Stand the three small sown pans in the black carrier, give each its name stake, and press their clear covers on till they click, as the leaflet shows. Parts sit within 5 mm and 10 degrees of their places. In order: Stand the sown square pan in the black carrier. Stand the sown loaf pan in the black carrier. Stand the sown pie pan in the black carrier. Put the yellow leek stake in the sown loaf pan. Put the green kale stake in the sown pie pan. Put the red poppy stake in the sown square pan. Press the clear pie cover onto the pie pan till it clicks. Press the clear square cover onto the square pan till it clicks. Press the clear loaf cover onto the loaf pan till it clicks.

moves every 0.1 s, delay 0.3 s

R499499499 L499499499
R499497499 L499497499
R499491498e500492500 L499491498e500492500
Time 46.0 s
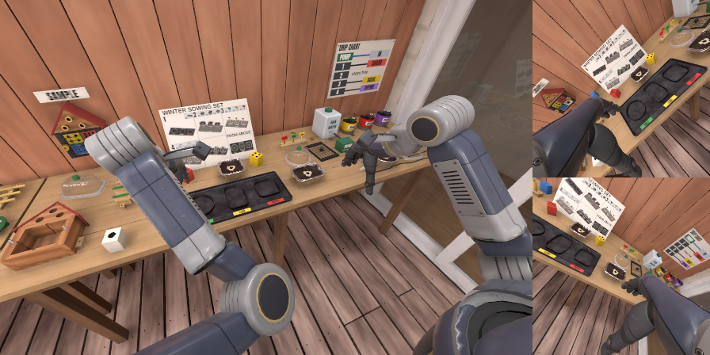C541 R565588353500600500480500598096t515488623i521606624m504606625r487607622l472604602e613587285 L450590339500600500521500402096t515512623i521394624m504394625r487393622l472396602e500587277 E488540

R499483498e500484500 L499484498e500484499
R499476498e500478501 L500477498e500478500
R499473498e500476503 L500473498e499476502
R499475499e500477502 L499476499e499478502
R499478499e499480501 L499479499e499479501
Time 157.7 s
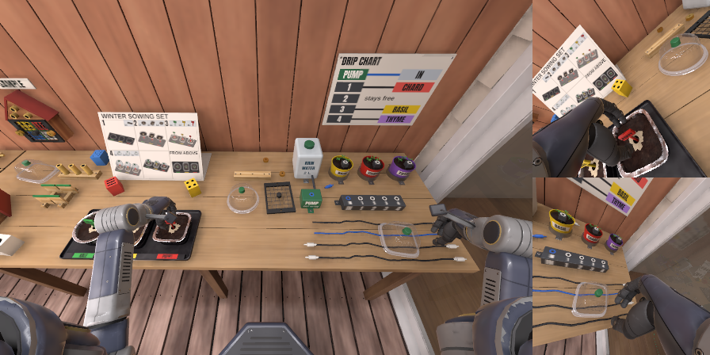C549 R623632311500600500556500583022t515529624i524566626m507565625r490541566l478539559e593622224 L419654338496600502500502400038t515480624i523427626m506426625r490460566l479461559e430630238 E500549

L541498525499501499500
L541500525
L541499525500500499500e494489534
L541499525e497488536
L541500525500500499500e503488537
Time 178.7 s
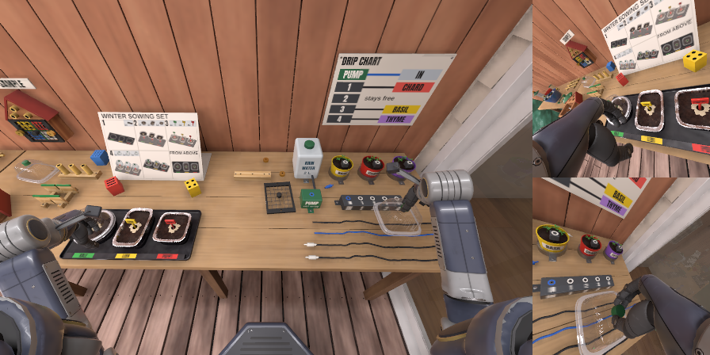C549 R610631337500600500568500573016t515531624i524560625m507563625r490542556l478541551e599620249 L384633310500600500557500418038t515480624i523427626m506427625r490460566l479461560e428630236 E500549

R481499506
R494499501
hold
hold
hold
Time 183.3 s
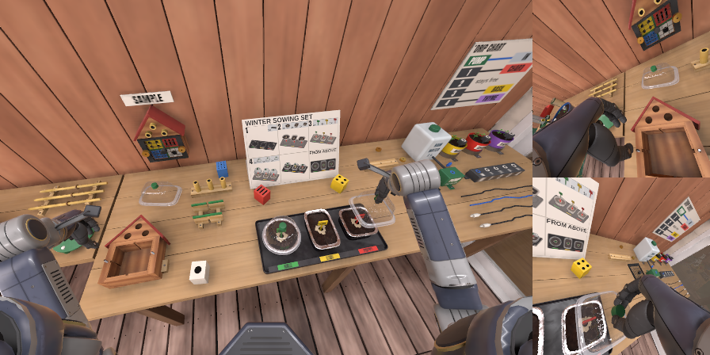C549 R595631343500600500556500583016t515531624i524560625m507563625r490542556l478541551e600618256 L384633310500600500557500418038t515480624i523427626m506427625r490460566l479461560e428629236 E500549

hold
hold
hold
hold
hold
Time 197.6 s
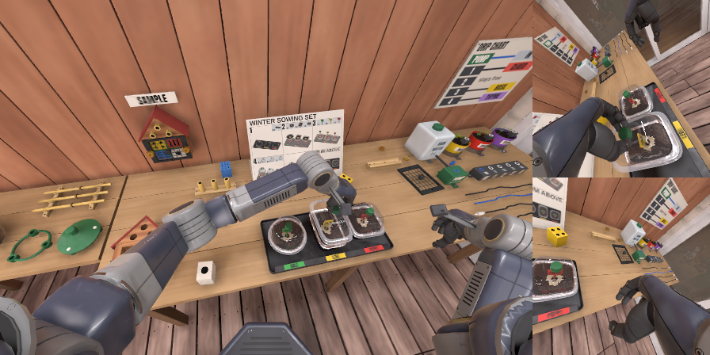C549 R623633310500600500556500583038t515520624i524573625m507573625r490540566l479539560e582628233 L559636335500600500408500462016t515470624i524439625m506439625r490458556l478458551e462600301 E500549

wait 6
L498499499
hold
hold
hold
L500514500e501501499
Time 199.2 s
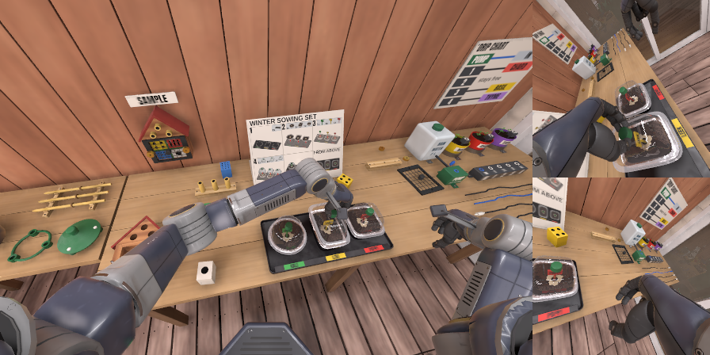C549 R623633310500600500556500583038t515520624i524573625m507573625r490540566l479539560e582628233 L559644336500600498408500462016t515470624i524439625m506439625r490458556l478458551e462601300 E500549

L499510499
L499510499
hold
hold
L498504499
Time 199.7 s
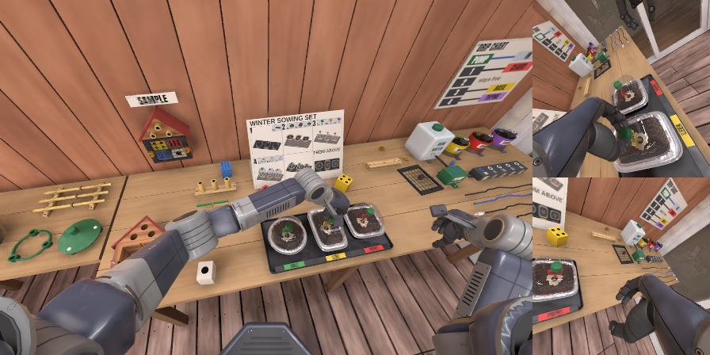C549 R624633311500600500556500583038t515520624i524573625m507573625r490540566l479539560e582629234 L560651337501600499408500462016t516470624i524439625m506439625r490458556l478458551e463604298 E500549

L498498499
L499492500
L500487500
L499488499
hold
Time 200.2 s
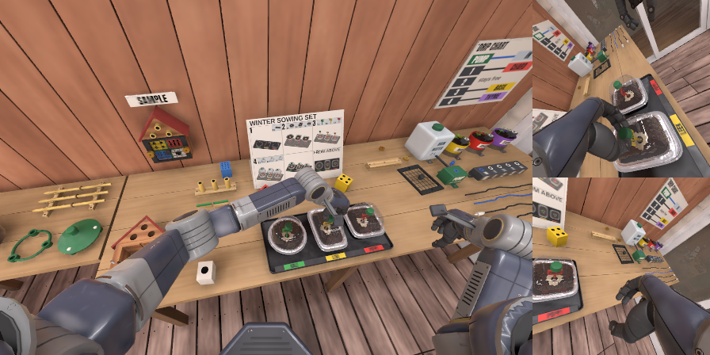C549 R623633311500600500556500583038t515520624i524573625m507573625r490540566l479539560e582628233 L559651336500600498408499462016t516470624i524439625m506439625r490458556l478458551e463604298 E500549

hold
L500498499
hold
hold
hold
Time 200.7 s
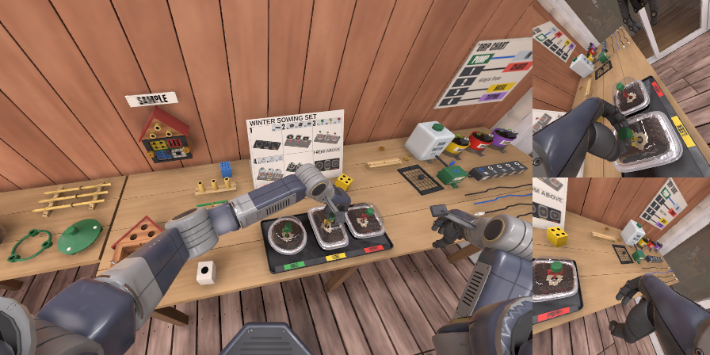C549 R623633310500600500557500582038t515520624i524573625m507573625r490540566l479539560e582628233 L559648337500600499408500462016t516470624i524439625m506439625r490458556l478458551e463603299 E500549

L499502499
L499505499
L499507498
L499506498
L499503498
hold
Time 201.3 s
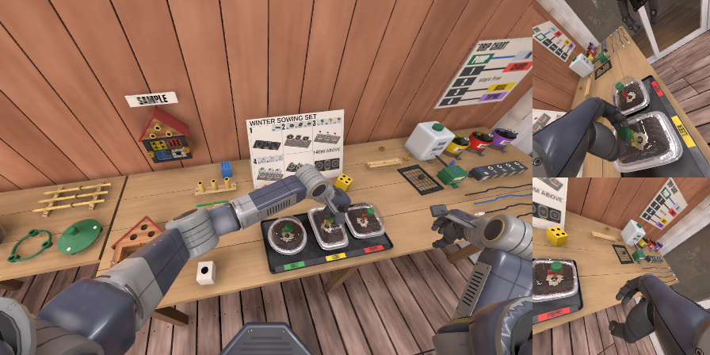C549 R623633310500600500556500583038t515520624i524573625m507573625r490540566l479539560e582628233 L559649337500600499408500462016t516470624i524439625m506439625r490458556l478458551e463603298 E500549

hold
L499499499
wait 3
L499500499t500490497i499506498m500505498
Lt499500500i500501500m500501500
Lt500502500i500498500m500498500
Lt500502500i500497500m500497500
Lt500503500i500496500m500496500
Lt500507500i500490500m500491500r500501502l500501501
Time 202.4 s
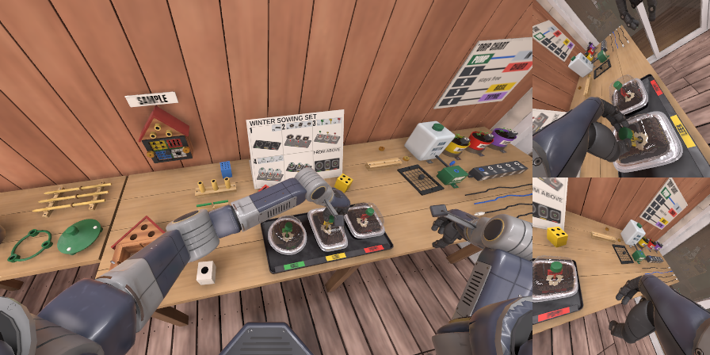C549 R623633310500600500556500583038t515520624i524573625m507573625r490540566l479539560e582628233 L560651337500600499408500462018t515472625i524439626m507438625r490458556l478458551e463604298 E500549

Lt500510500i500487500m500490500r500503503l501503503
Lt500510500i499487500m500491500r500501506l501502505
Lt500508499i499491499m500494500r500501504
Lt500502500r500500503l500500502
L499499499t500497500i500502500r500500502l500500502
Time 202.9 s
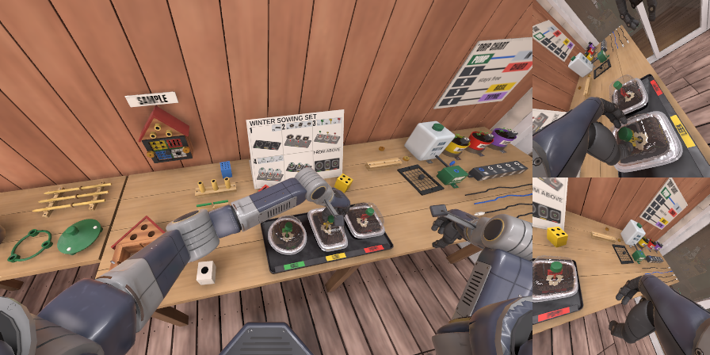C549 R623633310500600500556500583038t515520624i524573625m507573625r490540566l479539560e582628233 L560651337500600499408500462036t515480624i524428625m506429625r490460558l478461553e463604298 E500549

Li500504501r500500502
Lt500496500i500505501m500499501r500500502
Lr500500502l500500502
L499491499t500495500m500502500r500500502
L499477499t500494499i500502499m500503499r500499500l501500500e499491508
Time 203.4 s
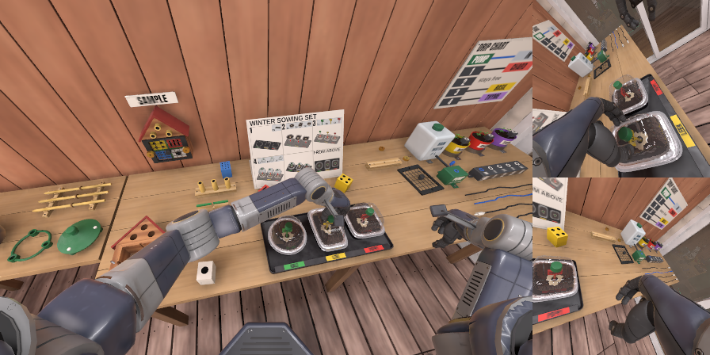C549 R623633310500600500556500583038t515520624i524573625m507573625r490540566l479539560e582628233 L560651337500600499408500462042t515482624i523424625m506425625r490460563l478461557e463604298 E500549

L499464496t500501500m500502500r500500501l501500501e499486511
L500457491t500503500
L502457482i500499501
L505464471
L507473462
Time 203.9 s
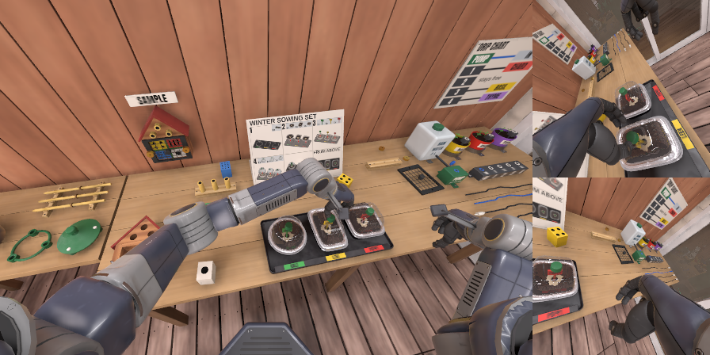C549 R623633310500600500556500583038t515520624i524573625m507573625r490540566l479539560e582628233 L560642336500600499408500462034t515476624i523427625m506427625r490459565l479461558e463601300 E500549

L508483456
L507490458e507500499
L505494465
L503496478
L501499490
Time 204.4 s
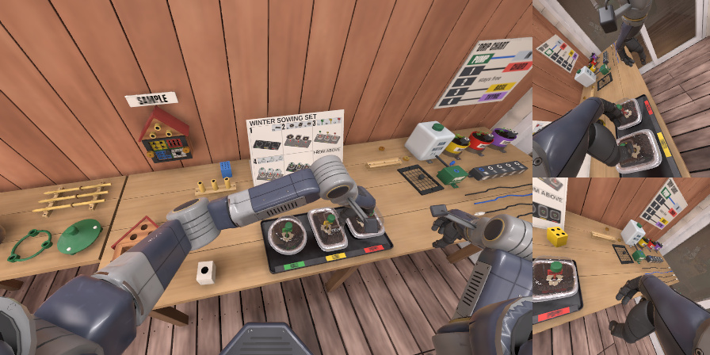C549 R623633310500600500556500583038t515520624i524573625m507573625r490540566l479539560e582628233 L563625320500600499408500462038t515480624i523426626m506427625r490460566l479461559e465598302 E500549

R499499499
hold
L499499499
hold
hold
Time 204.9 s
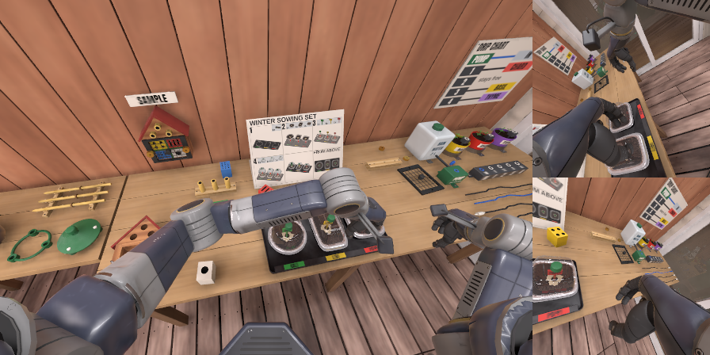C549 R623632310500600500556500583038t515520624i524573625m507573625r490540566l479539560e582628233 L565623310500600499408500462038t515480624i523426626m506427625r490460566l479461559e467598301 E500549

hold
hold
hold
hold
hold
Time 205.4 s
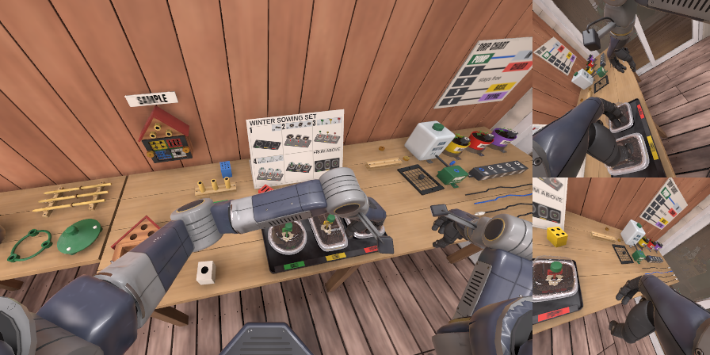C549 R623632310500600500556500583038t515520624i524573625m507573625r490540566l479539560e582628233 L565623310500600499408500462038t515480624i523426626m506427625r490460566l479461559e467598301 E500549

hold
hold
hold
hold
hold
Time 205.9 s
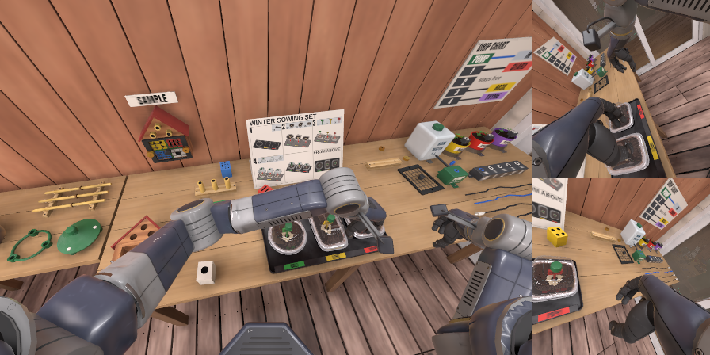C549 R623632310500600500556500583038t515520624i524573625m507573625r490540566l479539560e582628233 L565623310500600499408500462038t515480624i523426626m506427625r490460566l479461559e467598301 E500549

done
